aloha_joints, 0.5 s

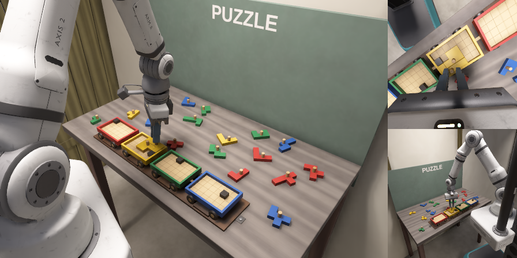R joints -35 32 125 12 28 -141, 381 247 75, -12 3 -99, 26 97 0, 16. Torso joints 434. Base. Camera 115 -399 589, 43 69 -58, 84 -55 -3
[-0.603, 0.555, 2.184, 0.205, 0.495, -2.461, 0.15, 0.434, 0.000, 0.000, 0.000]

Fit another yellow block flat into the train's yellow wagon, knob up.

[-0.729, 0.668, 1.865, 0.119, 0.664, -2.219, 0.23, 0.434, 0.000, 0.000, 0.000]
